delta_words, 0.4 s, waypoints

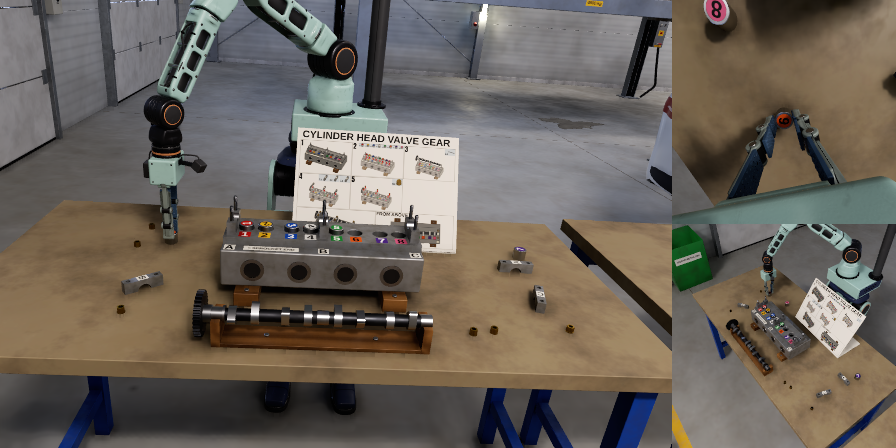R -364 547 1188, 0 100 0, 4 0 -100, 29. Base. Camera 1387, 3 39 92, 100 -7 0

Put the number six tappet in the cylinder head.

R right 8 up 31 near 3 close 29 B500500500
